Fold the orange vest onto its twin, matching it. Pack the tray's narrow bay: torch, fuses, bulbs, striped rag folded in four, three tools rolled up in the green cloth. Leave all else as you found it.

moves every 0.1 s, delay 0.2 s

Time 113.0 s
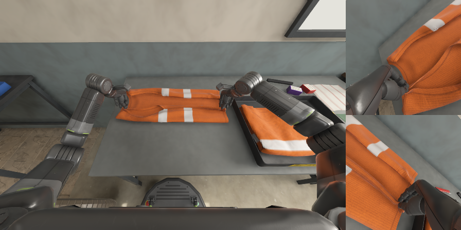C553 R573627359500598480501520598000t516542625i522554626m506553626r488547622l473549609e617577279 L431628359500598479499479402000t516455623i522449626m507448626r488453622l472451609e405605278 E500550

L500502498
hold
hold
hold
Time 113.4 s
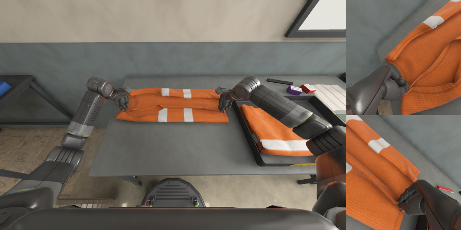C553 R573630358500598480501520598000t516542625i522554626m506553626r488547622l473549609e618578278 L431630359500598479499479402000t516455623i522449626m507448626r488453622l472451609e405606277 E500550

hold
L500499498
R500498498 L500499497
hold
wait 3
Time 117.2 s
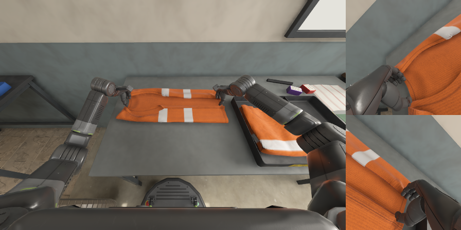C553 R572628374500600500501500600044t515517624i521576625m504576625r488577622l472578609e614579282 L431629374500600500499500400044t515483624i521424625m504424625r487424622l472421609e408606279 E500550

R496478500 L497478501
R496480500 L498479500
R496481500 L498481500
R497484499 L499484500
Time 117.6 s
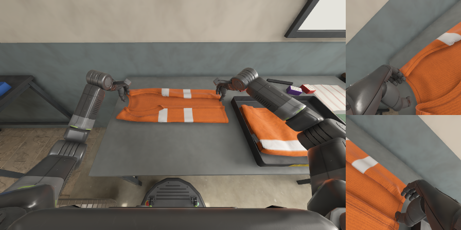C553 R571619375500600500501500600044t515517624i521576625m504576625r488577622l472578609e613576284 L430620375500600501499501400044t515483624i521424625m504424625r487424622l472421609e407602283 E500550

R498488499 L499487499
R498491499 L499490499
hold
R499497499
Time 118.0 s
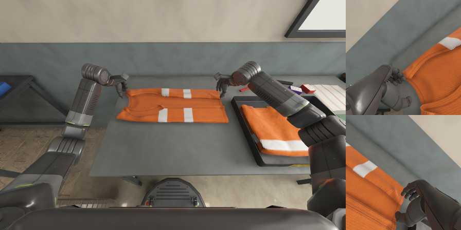C553 R570614376500600500501500600044t515517624i521576625m504576625r488577622l472578609e613575285 L430614375500600501499501400044t515483624i521424625m504424625r487424622l472421609e407601284 E500550

hold
hold
R499500498t500494500i500506500m500506500r500506500l501505500 L502500498t500506500i500494500m500494500r500494500l501495500
R498501497t500488500i500511500m500512500r500512500l500512500 L504500496t500511500i500489500m500489500r500488500l500489500
R496502496499500500500t500484500i500516500m500516500r500516500l500514498 L508502494499500500500t500516500i500485500m500485500r500484500l501489499
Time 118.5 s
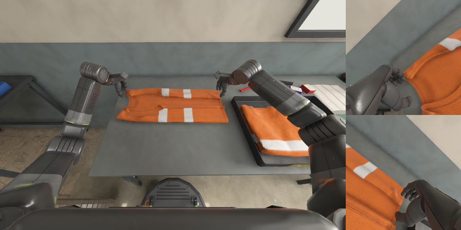C553 R569613376500600500501500600047t515516624i521578625m504578625r488578622l473580609e613575285 L430613375500600501499501400047t515484624i521422625m504422625r487422622l472420609e407600285 E500550

R495503495t500483500i500517500m500517500r500516500l500513496 L510503493t500517500i500483500m500483500r500483499l500489497
R493505493t500484500i500515500m500515500r500515500l500511495 L512505491t500516499i500487500m500484500r500484499l500490496
R492507492499500500500 L514506490499500500500
R492507492l499506497 L514507490i500495500l500493497
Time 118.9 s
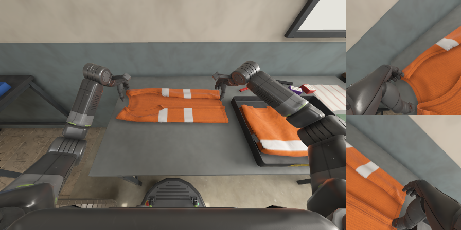C553 R567615374500600499501501600090t515495624i521600625m504599625r487599622l473596606e613576285 L433615373500600500499500400088t515505624i521401626m504401626r487401622l472404607e408602284 E500550

R491508493499499500500 L515508490499500500500r500499500
R492509493 L514510490
R491510493499500500500 L514510491499500500500
R492510492 L514511491498500500500
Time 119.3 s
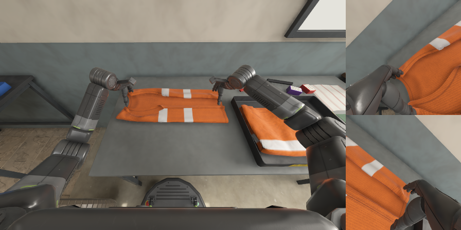C553 R564618371500600498500502600096t515490624i521603625m504603625r487603622l472602604e612577285 L439618369500600498499498400096t515509624i521398625m504397625r487396621l472398603e410605282 E500550

R492511492499500500500 L514511491
R492512493499500500500 L513511492
R491513493499500500500 L512512492499500500500
R492513494499500500500 L511513493
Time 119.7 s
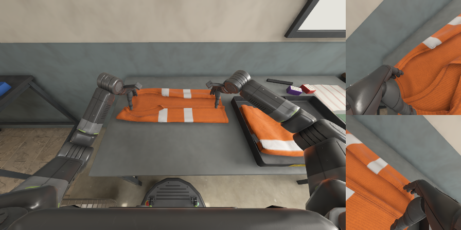C553 R561623369500600497501503600096t515490624i521603625m504603625r487603622l472602604e611580285 L445623366500600497499497400096t515509624i521398626m504397625r487396621l472398603e412608280 E500550

R493513494 L511514493
R494513495499500500500e498503501 L509513494
R495510495 L507511495499500500500
R497507497 L505507497
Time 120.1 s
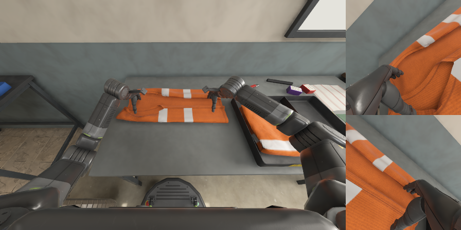C553 R558629366500600495501505600096t515490624i521603625m504603625r487603622l472602604e610582284 L449629363500600496499496400096t515509624i521398626m504397625r487396621l472398603e414611278 E500550

R498505497 L504506498
R499503498 L502503498
hold
hold
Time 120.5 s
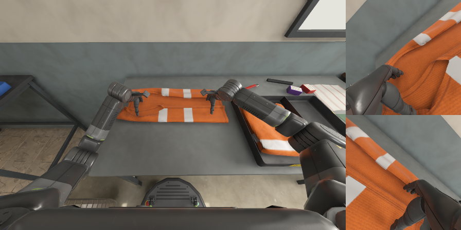C553 R557632366500600495501505600096t515490624i521603625m504603625r487603622l472602604e610583284 L451632363500600495499495400096t515509624i521398626m504397625r487396621l472398603e415612277 E500550

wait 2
R500500499 L500500499
R500501499 L500501499
R500502499 L500502499
L500502499
R499501499 L500502499
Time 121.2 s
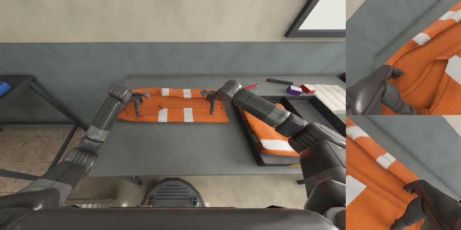C553 R557632366500600495501505600096t515490624i521603625m504603625r487603622l472602604e610583284 L451632363500600495499495400096t515509624i521398626m504397625r487396621l472398603e415612277 E500550

R499501499 L499501499
R499502499 L499501499
R500502499 L499501499
R500502499 L500502499
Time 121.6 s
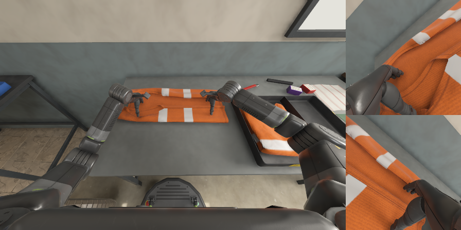C553 R557633366500600495501505600096t515490624i521603625m504603625r487603622l472602604e610583284 L451633363500600495499495400096t515509624i521398626m504397625r487396621l472398603e415612277 E500550

R500501499 L500502499
R500501499 L500502499
hold
Rt501501500
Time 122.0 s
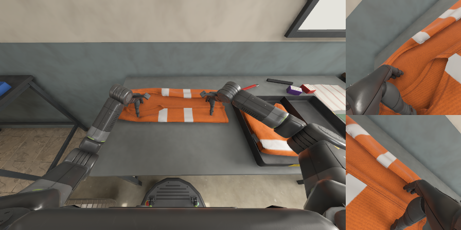C553 R557634366500600495501505600096t515490624i521603625m504603625r487603622l472602604e610584284 L451634363500600495499495400096t515510624i521398626m504397625r487396621l472398603e415613277 E500550

hold
Li500498499
hold
Rm500501500 Li500497499
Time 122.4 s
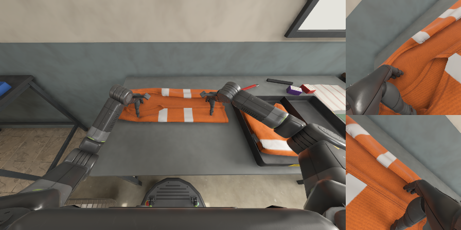C553 R557634366500600495501505600096t515490623i521603625m504603625r487603622l472602604e610584284 L451634363500600495499495400096t515510623i521398626m504397625r487396621l472398603e415613277 E500550

R500501497 L500501497
R500501494 L500501494t500499500i500496499
R500500490 L499501490
R500500486m500499500 L499500486t500499500i500498499m500501500
R500501483 L499500483t501498500
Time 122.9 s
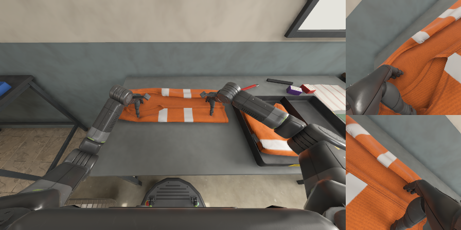C553 R557634365500600495501505600096t515491624i521603625m504605625r487603622l472602604e611584283 L451634362500600495499495400096t515509624i521396625m504396625r487396621l472398603e414613275 E500550

R499501481 L500501481t501497500m500502500
R499500479t501501500m500498501 L499501480i500501500
R500500479t501502500 L499500479i500502501m500502500
R500501480t501503500 L499500479
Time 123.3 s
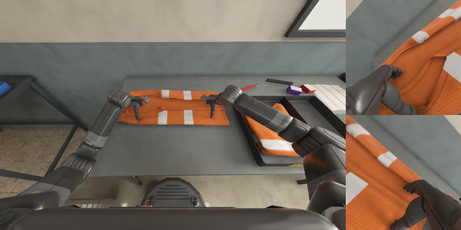C553 R557634359500600495501505600096t515491624i521603625m504605625r487603622l472602604e613584280 L451634356500600495499495400096t516506624i521395624m504395625r487396621l472398603e413615272 E500550

R500501480t500502500m500498500 L499501480i500502501m500502501
R500500479m500497500 L499501480m500502501
R500500479499500500500 L499500480i500502501
R500501479 L500500479
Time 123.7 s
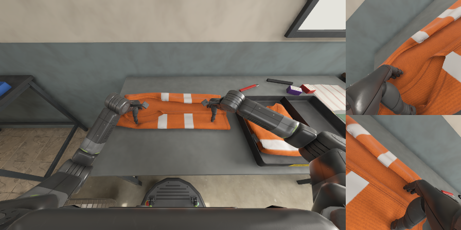C553 R557634351500600496501504600093t516495624i521603625m504604625r487603622l472602604e617584276 L451634348500600495499495400094t516505624i521396625m504396625r487396621l472398603e410617266 E500550

R500500480 L499501479m500502500
R500500480 L499501479m500502500
R499500479 L499501479
R499500479t499499500 L499500480
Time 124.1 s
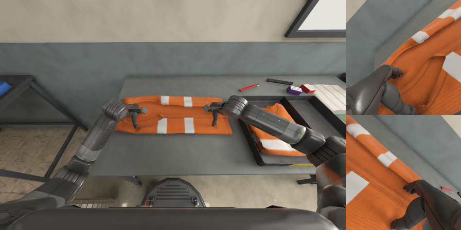C553 R557634344500600495501505600093t516496624i521603625m504603625r487603622l472602604e620584272 L451634341500600495499495400093t516505624i521397625m504397625r487396621l472398603e407618260 E500550

R499501480 L499500480
R500501480 L499501480t499500500
R500500480 L499501480
R500500482 L500501482i501500500
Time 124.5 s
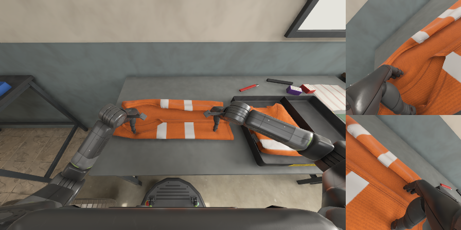C553 R557634336500600495501505600093t515495624i521603625m504603625r487603622l472602604e622583268 L450634333500600495499495400092t516505624i521397625m504397625r487396621l472398603e405619255 E500550

R500500485 L500500485
R500501489 L499501489
R500501492 L499501492
R500501495 L499501495t500501500
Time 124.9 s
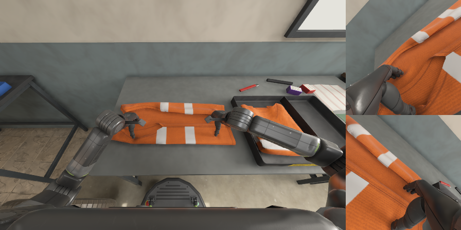C553 R557634330500600495501505600093t515495624i521603625m504603625r487603622l472602604e624583265 L451634327500600495499495400092t515504624i522397625m504397625r487396621l472398603e404619251 E500550

Rt501500500 Li499500500
Lt501501500
hold
hold
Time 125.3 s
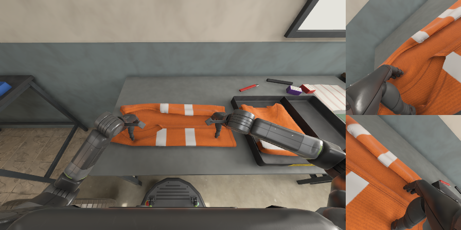C553 R557634328500600495501505600093t515495624i521603625m504603625r487603622l472602604e624583265 L450634325500600495499495400093t515505624i521397625m504397625r487396621l472398603e404619250 E500550

Lm499501501
hold
hold
Rm499499501 Lm500501500
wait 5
Rm500499500 Li501500500m500501500
Ri500499499
hold
Ri500500499
Ri500501500
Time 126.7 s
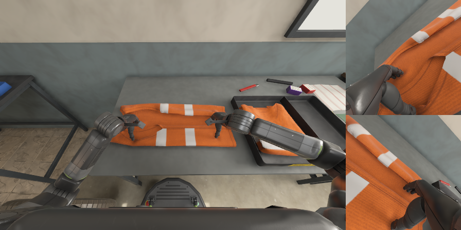C553 R557634328500600495500505600093t516495624i521602625m504603626r487603622l472602604e624583265 L450634325500600495499495400094t516505624i521397625m504397625r487396621l472398603e403619250 E500550

Ri500501501
Li500501500
Rm500498500
hold
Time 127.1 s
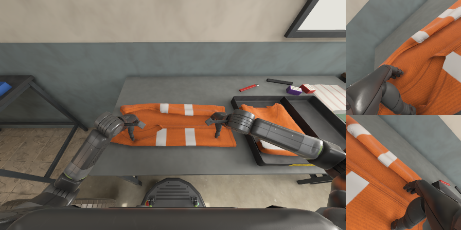C553 R557634328500600495500505600094t516495624i521604625m504604626r487603622l472602604e624583265 L450634325500600495499495400094t516505624i521397625m504397625r487396621l472398603e403619250 E500550

Li499500500m499501500
hold
Li499501500
Li500502501
Li500503501m500501500
Li500504501
Li500504501
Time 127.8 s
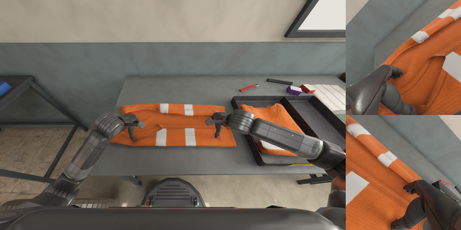C553 R557634328500600495500505600093t516495624i521603625m504603625r487603622l472602604e624583265 L450634325500600495499495400093t516505624i521397625m504397625r487396621l472398603e403619250 E500550

hold
hold
Li500503500
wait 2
Li500502501
Li500503501
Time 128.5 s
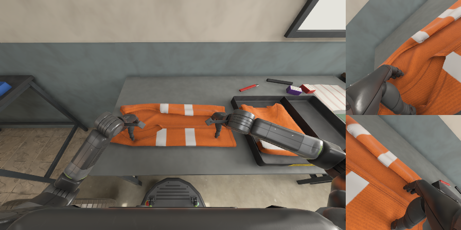C553 R557634328500600495500505600093t516495624i521603625m504603625r487603622l472602604e624583265 L450634325500600495499495400091t516505624i521402626m504397625r487396621l472398603e403619250 E500550

Li500504501m500500501
hold
R500499499t500507502i500498500m500496500r500498500l500497501 L500499499t499492502i500504501m500504500r500504500
R499493499500499500500t500511501i500492500m500491500r500492500l500493503 L499494499500501500500t499487501i500506499m500510499r500510500l500504502
R499486500502498500500t499512500i500488500m500488500r500489500l500490505 L499488500501502500500t499487500i500508499m500511500r500513500l500507503
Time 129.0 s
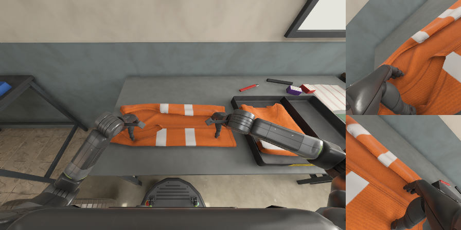C553 R557634328500600495500505600093t516495624i521603625m504603625r487603622l472602604e624583265 L450634325500600495499495400090t516505624i521403626m504397626r487396621l472398603e403619250 E500550

R498476501503497500500i500488500m500488500r500489500l500488503 L498479502503503500500t500491499i500506499m500512500r500513500
R495470501503496500500t500508499i500488500m500488500r500489500l500488501 L498473503504505499500t500491499i500509499m500512500r500513500l500505502
R489468501503492500500t500505500i500488500m500488500r500489500l500495500 L497470505504509499500t500494500i500511500m500512500r500512500l500508503
R482471501502488500500t500505500i500494500m500494500r500489500l500496500 L496473509504513499500t500495500i501505500m500505500r500505500l500512503
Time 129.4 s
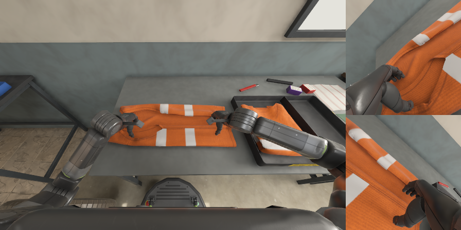C553 R556629328500600497498503600068t515507625i521591625m504591625r487592622l472589609e625581264 L450630325500600497497497400066t515492624i521412626m504409625r487410621l472404606e403618252 E500550

R473477501500486500500t500504500i500495500m500495500r500495500 L495478512503516500500t500497500i501504500m500505500r500504500l500510502
R467484501500485500500i500497500m500497500r500497500 L494484514502518500500t501491499i500505499l500508500
R462489501499486500500t500501500i500499500m500499500e482504526 L495488516502518499500t502473494i499515497m500508498
R459491501499486500500t501519497i500490499m500495499 L495491517502518499500t500497500i500503500m500502500
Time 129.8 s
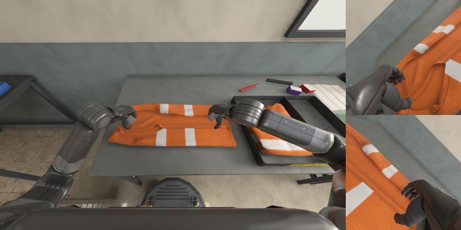C553 R550618329500600500484501599052t515514624i521580625m504580625r488579622l472581609e624579269 L449620329500600502480502402050t515485624i521420625m504420625r487420621l472416609e398614256 E500550

R457493501499487500500t500502500i500499500m500499500 L496493517501518499500t499509501i500495501
R455495500499487500500 L496495517501518499500t499515503m500497501
R455496500499487500500 L496495517501518499500
R455496500499487500500 L496496517501517499500
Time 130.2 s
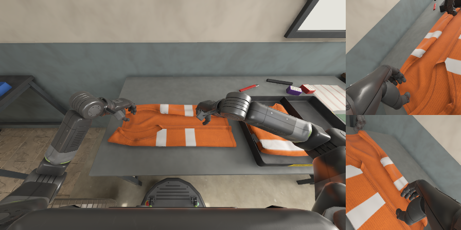C553 R534615329501600498465502594035t516525623i521573625m504576625r488578622l473580609e615581280 L447616335502600503456504410036t515476623i521426625m504424625r487422621l472420609e395609260 E500550

R460498500499489500500 L497498514501515499500
R467499500500491500500t500499500 L498499511500513500500
R476499499500493500500 L499499509500510500500
R483498499500495500500 L500498506500507500500
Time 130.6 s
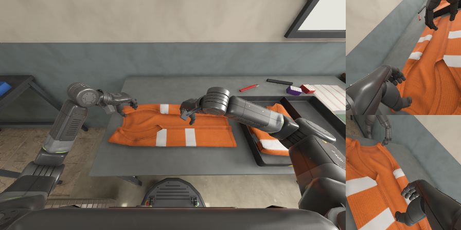C553 R517614329502600497450504586045t515517624i521577625m504577625r488578622l473580609e603584290 L446615342504600503437505423046t515483625i521423625m504422625r487422621l472420609e394605265 E500550

hold
R498499499
L501499499
hold
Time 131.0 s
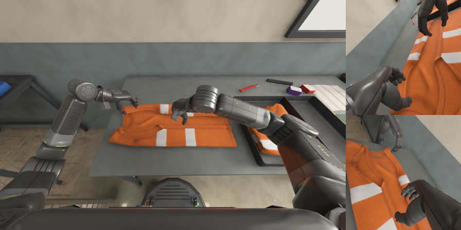C553 R509614329502600497444504582046t515516624i521577625m504577625r488578622l473580609e597585294 L445615345504600503429505430046t515484625i521423625m504422625r487422621l472420609e394604268 E500550

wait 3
R501500499
hold
L501499499
R501499499
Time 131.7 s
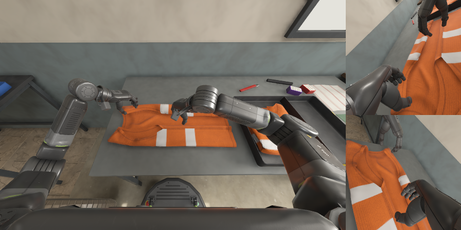C553 R509614329502600497444504582046t515516624i521577625m504577625r488578622l473580609e597585294 L446615345504600503429505430046t515484625i521423625m504422625r487422621l472420609e394604268 E500550

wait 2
B500501506
B500504521
B500508537
B500509544
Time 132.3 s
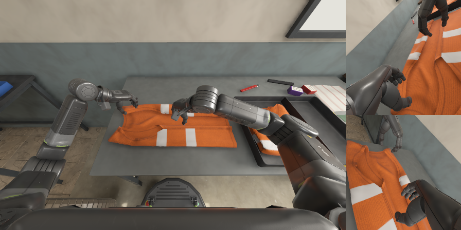C553 R508614330502600497443504582046t515516624i521577625m504577625r488578622l473580609e597585294 L445615345504600503429505429046t515484625i521423625m504422625r487422621l472420609e394604268 E500550

B500508539
B500505525
hold
hold
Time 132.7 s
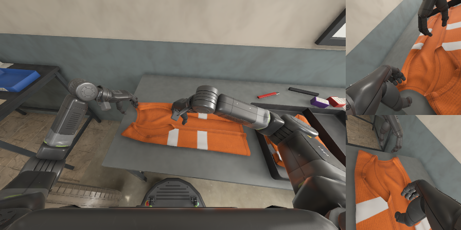C553 R512612331502600497442504581046t515516624i521577625m504577625r488578622l473580609e602583296 L448613345504600503430505428046t515484625i521423625m504422625r487422621l472420609e400602268 E500550

hold
hold
hold
hold
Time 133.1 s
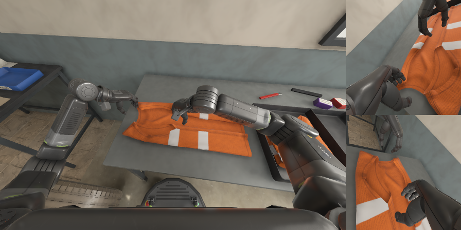C553 R514612331502600497443504582046t515516624i521577625m504577625r488578622l473580609e602583296 L450613346504600503429505429046t515484625i521423625m504422625r487422621l472420609e399602269 E500550

hold
hold
R495499499500499500500 L501499501500502500500
R489499498500498500500 L501499503500503500500
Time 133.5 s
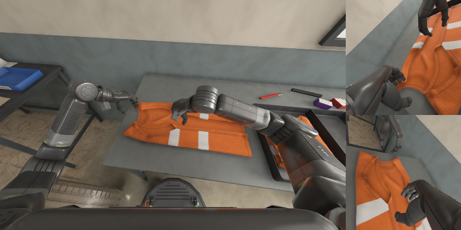C553 R514612331502600497443504582046t515516624i521577625m504577625r488578622l473580609e602583296 L450613346504600503430505429046t515484625i521423625m504422625r487422621l472420609e399602268 E500550

R480499498500497500500 L502499505501505500500
R474499498500496500500 L502499507501507499500
R466499498500494500500 L502498510501510499500
R461499498500493500500 L501499512501512499500
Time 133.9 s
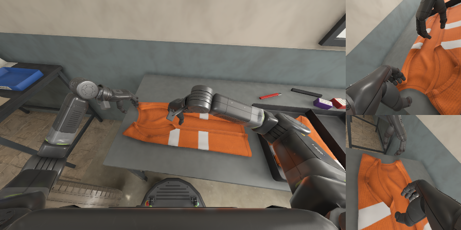C553 R508612331502600496440504580046t515516624i521577625m504577625r488578622l473580609e598583298 L450613348504600503426505433046t515484625i521423625m504422625r487422621l472420609e400601270 E500550

R458500497500492500500 L502499513501512499500
R457500496500492500500 L502500514501512499500
R457500496500491500500 L502500514501513499500
R458501496500491500500 L502501514501513499500
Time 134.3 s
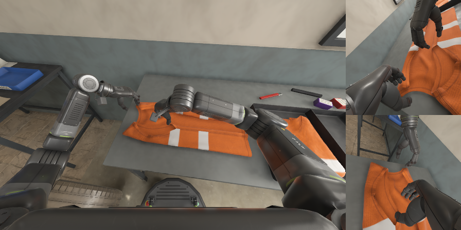C553 R490612330503600496432505573046t515516624i521577625m504577625r488578622l473580609e581584305 L451613354507600503415507447046t515484625i521423625m504422625r487422621l472420609e403599276 E500550

R459501496499490499500e464494508 L503501514501513499500
R458501496499489499500e463493507 L502501514501513499500
R458502496499489499500e462493505 L501502515501513499500
R458504495499488499500e462493503 L502504515501513499500
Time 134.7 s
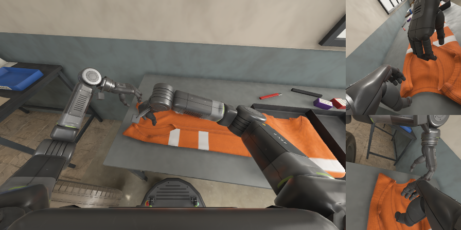C553 R473613328506600495422507563046t515516624i521577625m504577625r488578622l473580609e566582308 L452614360509600503407509464046t515484625i521423625m504422625r487422621l472420609e407596283 E500550

R458504494499487499500e463485504 L502505516501513499500
R459507493499486499500e465477505 L501506517501513499500
R463513493500486499500e467476504 L501512516501513498500
R469520494500487498500e470481501 L501519514501511498500
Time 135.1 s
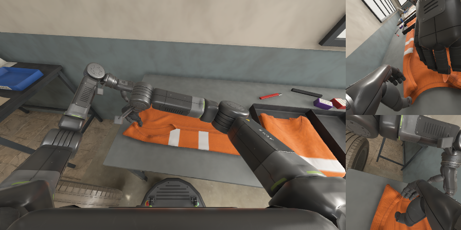C553 R456615326509599495413510548046t515516624i521577625m504577625r488578622l473580609e551576310 L452617366511599502402511481046t515484625i521423625m504422625r487422621l472420609e413591291 E500550

R478524495499490498500e475493497 L501523510501508499500
R485524496499493499500 L501522507501506500500
R491520497500495500500 L501517504500504500500
R494514497500496500500 L501513502500503500500
